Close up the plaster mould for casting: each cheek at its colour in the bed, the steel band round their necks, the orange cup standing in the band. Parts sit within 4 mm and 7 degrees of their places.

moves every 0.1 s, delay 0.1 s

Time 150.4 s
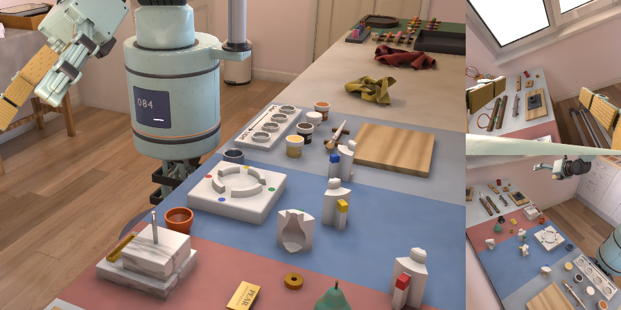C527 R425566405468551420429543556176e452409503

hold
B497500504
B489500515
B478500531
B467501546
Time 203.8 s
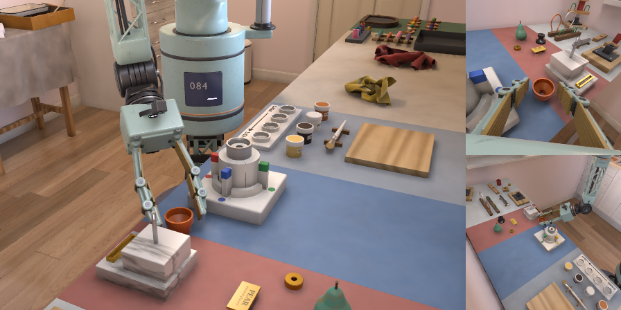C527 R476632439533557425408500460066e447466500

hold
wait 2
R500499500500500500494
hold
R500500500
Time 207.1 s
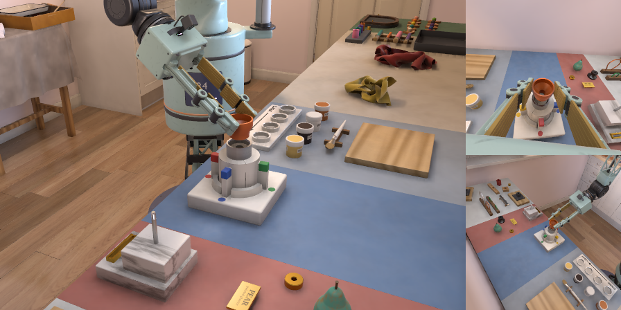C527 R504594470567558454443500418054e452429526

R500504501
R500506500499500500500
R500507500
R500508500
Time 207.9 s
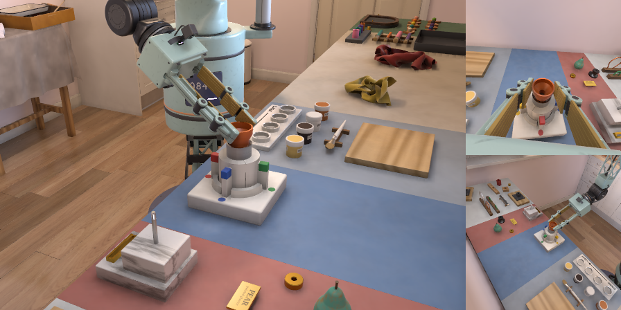C527 R504600470567558453443499418054e451434522

R500503500
R500502500
hold
hold
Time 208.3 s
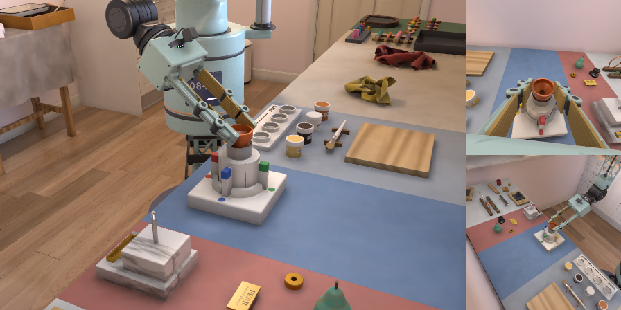C527 R505601470567558453443499418054e451435521

hold
R500500500500500500520
hold
hold
hold
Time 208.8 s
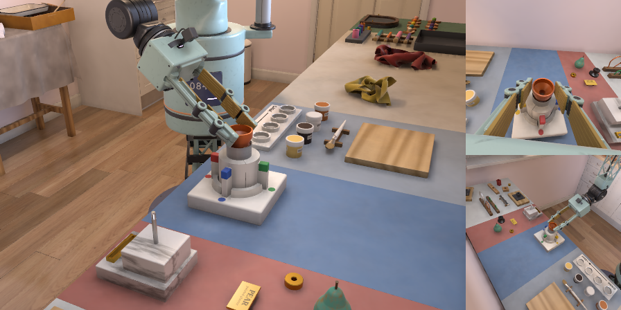C527 R504601470567558453443500418073e450435521

hold
hold
R500499500
R498495501
R496489503500500500540
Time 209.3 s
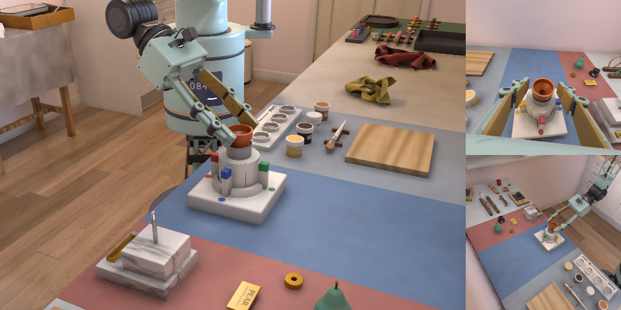C527 R504600470567558453443500418075e450434522

R492478506500500500540
R488468509500500500540
R482460513500500500540
R479457514500500500539
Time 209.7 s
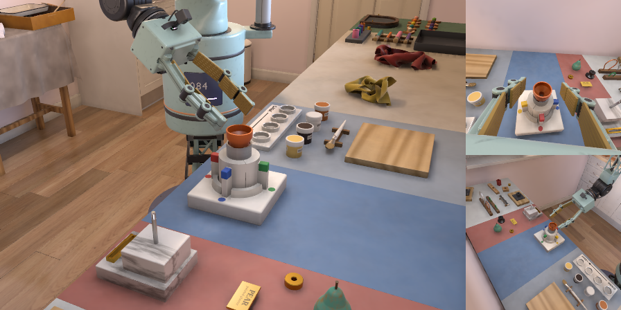C527 R499588474567558453443499418106e448423534

R481463513
R485474510
R492488505501499499500
hold
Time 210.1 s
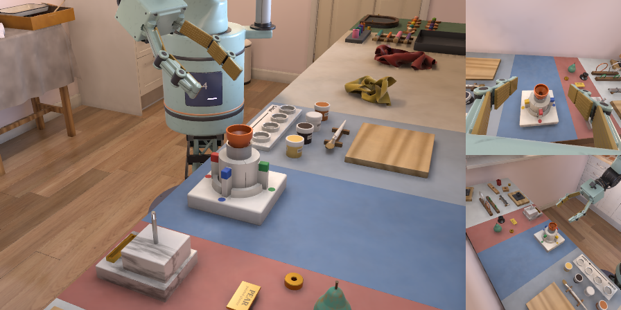C527 R493576478567558453443499418131e446413547

hold
hold
hold
R500500500
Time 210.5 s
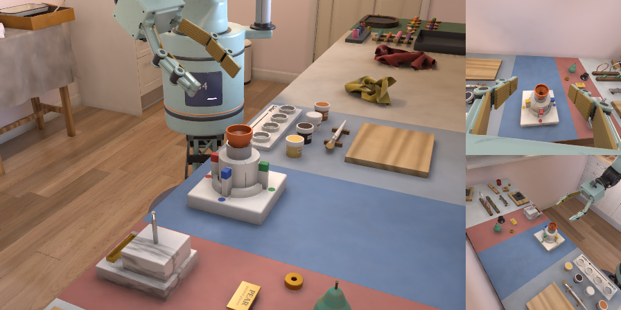C527 R493576478567558454443500418131e446413547

hold
hold
hold
hold
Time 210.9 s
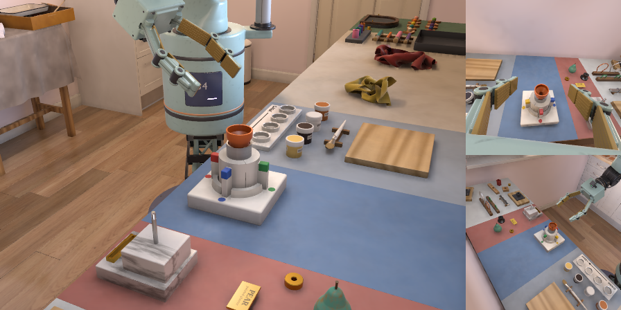C527 R493576478567558454443500418131e446413547

hold
hold
hold
hold
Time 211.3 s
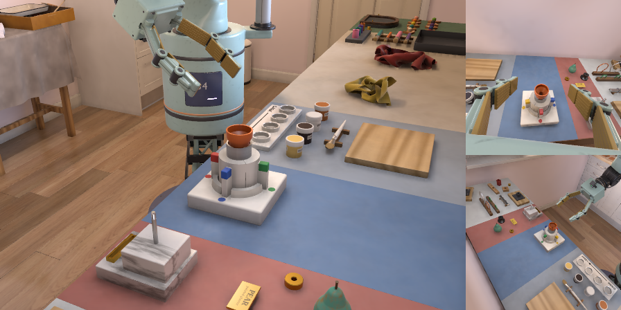C527 R493576478567558454443500418131e446413547

done
